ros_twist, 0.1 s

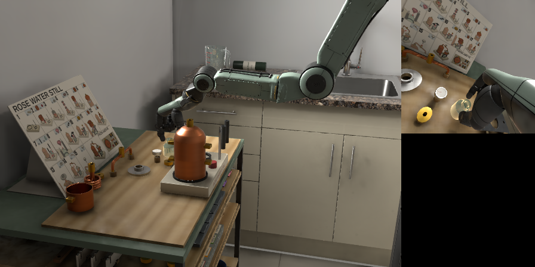R 707 -55 929, 5 -1 -100, 93 -35 5, 21, tips 19 28 148, 20 85 150, 8 52 89, -13 48 79. Base. Camera 222 1445 1504, 23 -91 -33, -97 -24 1

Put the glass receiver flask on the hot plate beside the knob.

twist: {linear: {x: 0.000, y: 0.001, z: -0.005}, angular: {x: 0.00, y: 0.00, z: 0.00}}
gripper: {position: 0.021}
thumb: {thumb_x: -0.001, thumb_y: 0.015, thumb_z: -0.008}
index: {index_x: 0.001, index_y: -0.021, index_z: 0.000}
middle: {middle_x: 0.000, middle_y: 0.000, middle_z: 0.000}
ring: {ring_x: 0.000, ring_y: 0.000, ring_z: 0.000}
cmd_vel: {linear: {x: 0.000, y: 0.000}, angular: {z: 0.00}}
